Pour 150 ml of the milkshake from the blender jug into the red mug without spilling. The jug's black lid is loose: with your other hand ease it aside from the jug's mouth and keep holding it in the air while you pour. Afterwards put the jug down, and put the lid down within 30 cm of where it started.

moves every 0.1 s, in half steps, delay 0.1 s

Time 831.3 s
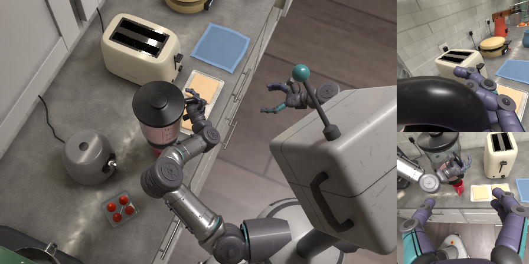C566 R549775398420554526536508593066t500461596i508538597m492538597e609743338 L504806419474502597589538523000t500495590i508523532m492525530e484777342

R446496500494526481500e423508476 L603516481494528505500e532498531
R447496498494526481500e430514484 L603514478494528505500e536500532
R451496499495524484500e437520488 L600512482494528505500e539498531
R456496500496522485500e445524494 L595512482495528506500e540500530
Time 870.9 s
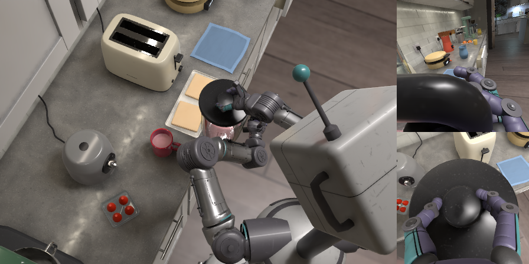C566 R524786403445567550567500574041t500470596i508520597m492526596e591754346 L552813412512495599596528490000t500495590i508525529m492526526e505781358

hold
hold
hold
hold
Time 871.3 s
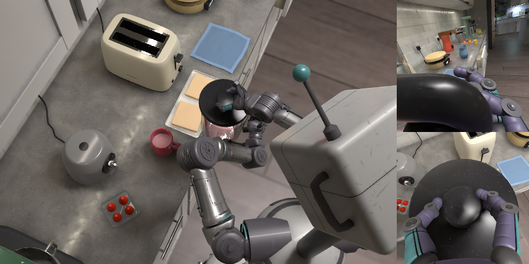C566 R524786403445567550567500574041t500470596i508520597m492526596e591754346 L552813412512495599596528490000t500495590i508525529m492526526e505781358

hold
hold
hold
R502508497
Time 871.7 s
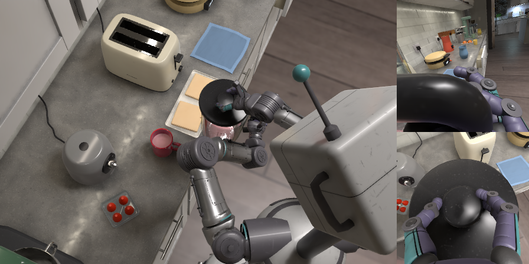C566 R524786403445567550567500574041t500470596i508520597m492526596e591754346 L552813412512495599596528490000t500495590i508525529m492526526e505781358

R502516497
R505516496
R506514495 Lt500499499
R504510495498500499500
